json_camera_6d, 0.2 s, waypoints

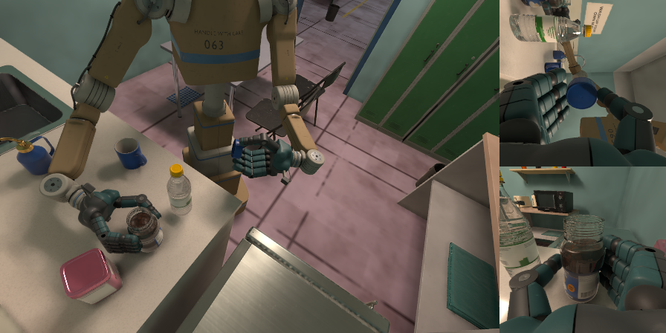R -313 180 661, 90 44 -1, -34 69 -64, 70, tips 0 -50 180, 43 46 183, 14 46 183, -14 46 183, -43 46 183. L -24 -55 782, -96 -15 -24, 28 -57 -77, 57, tips 0 42 179, 43 -41 183, 14 -41 183, -14 -41 183, -43 -41 183. Camera 1690, 16 -61 -78
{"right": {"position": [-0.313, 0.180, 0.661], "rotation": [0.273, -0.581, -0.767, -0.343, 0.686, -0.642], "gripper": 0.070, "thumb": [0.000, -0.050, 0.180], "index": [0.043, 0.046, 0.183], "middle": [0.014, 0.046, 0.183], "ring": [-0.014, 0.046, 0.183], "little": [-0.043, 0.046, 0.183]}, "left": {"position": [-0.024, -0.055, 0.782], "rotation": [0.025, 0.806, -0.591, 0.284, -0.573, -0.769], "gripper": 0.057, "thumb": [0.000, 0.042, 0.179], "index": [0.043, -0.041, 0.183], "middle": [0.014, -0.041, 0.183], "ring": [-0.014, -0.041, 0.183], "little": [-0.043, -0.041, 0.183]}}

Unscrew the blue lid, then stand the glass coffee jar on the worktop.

{"right": {"position": [-0.314, 0.182, 0.664], "rotation": [0.272, -0.581, -0.767, -0.342, 0.686, -0.642], "gripper": 0.055, "thumb": [0.000, -0.019, 0.173], "index": [0.043, 0.033, 0.182], "middle": [0.014, 0.032, 0.182], "ring": [-0.014, 0.033, 0.182], "little": [-0.043, 0.032, 0.181]}, "left": {"position": [-0.023, -0.055, 0.782], "rotation": [0.025, 0.807, -0.591, 0.283, -0.572, -0.770], "gripper": 0.042, "thumb": [0.000, 0.014, 0.172], "index": [0.043, -0.028, 0.181], "middle": [0.014, -0.027, 0.180], "ring": [-0.014, -0.027, 0.180], "little": [-0.043, -0.028, 0.181]}}
